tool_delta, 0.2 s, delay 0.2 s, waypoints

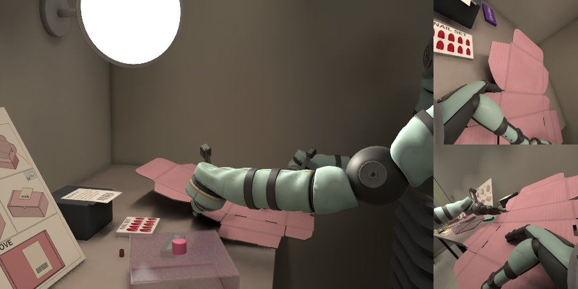R 171 322 1010, 8 37 -93, -100 7 -6, 81, tips 13 -11 103, 19 88 105, 11 85 106. L 11 287 941, 51 14 85, 69 -65 -32, 81, tips 13 10 103, 17 -92 103, 3 -90 106. Base. Camera 1120, 0 17 98, 100 -3 0

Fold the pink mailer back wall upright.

R495500505502499504500t500500500i498501500m483511498 L501499499500499501500t500500500i502507502m500500499 B500500500
